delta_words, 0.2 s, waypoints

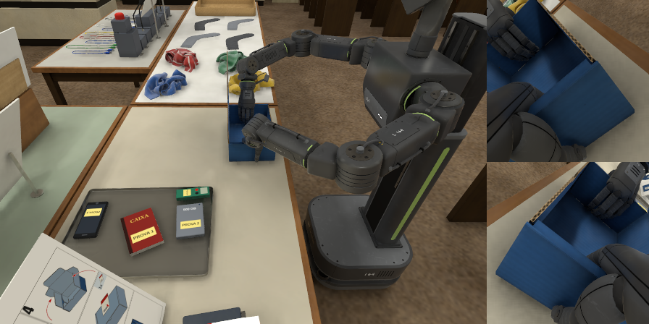R 34 615 999, 3 100 7, -5 7 -100, 19, tips 13 31 104, 18 62 105, 3 64 105, -11 65 102, -23 63 92. L 49 629 762, 1 100 -3, 10 -3 -99, 5, tips 14 -29 104, 18 -45 103, 4 -47 103, -10 -48 102, -23 -48 91. Base. Camera 642, 1 65 76, 100 -1 0

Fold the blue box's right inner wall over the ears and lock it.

R left 1 down 8 tipaway 0 open 2t500499500i500501500m500501500r500501500l500501500 L right 1 down 18 near 1 tipnear 1 tipright 2 close 5t502481493i500505498m500501500r500501499l501500500 B500500500
